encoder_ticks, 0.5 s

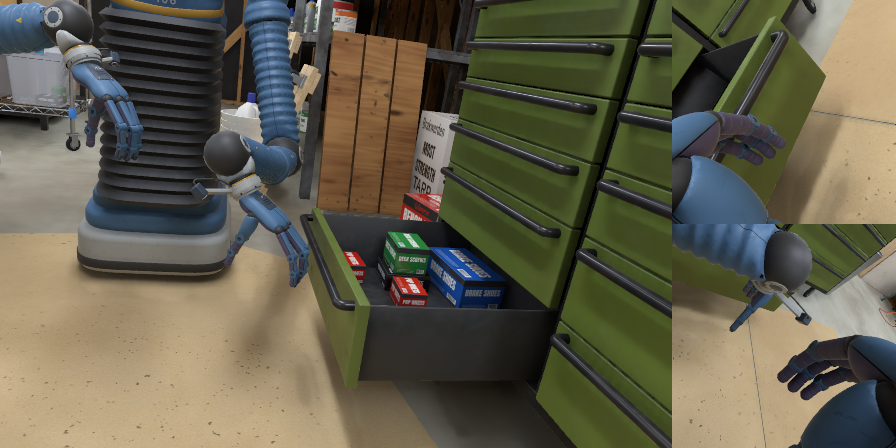R joints 69 40 -65 121 45 -67 24, 639 -36 465, 0 0 -100, 67 74 0, 102, tips 15 -17 141, 23 100 142, 6 100 142, -10 101 138. L joints 38 12 -20 94 -20 -96 74, 762 264 275, 0 0 -100, -50 -87 0, 116, tips 15 30 137, 23 -115 141, 6 -114 140, -10 -115 135. Torso joints 73. Camera 1689 177 692, -92 22 -31, 19 97 13
2829,2501,1313,3427,2554,1281,2323,102,15,-17,141,23,100,142,6,100,142,-10,101,138,2481,2184,1825,3120,1820,951,2889,116,15,30,137,23,-115,141,6,-114,140,-10,-115,135,73

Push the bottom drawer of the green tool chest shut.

2829,2501,1313,3427,2554,1281,2323,102,15,-17,141,23,101,142,6,101,142,-10,100,138,2477,2194,1836,3123,1828,958,2882,116,15,30,137,23,-115,141,6,-115,141,-10,-115,135,73
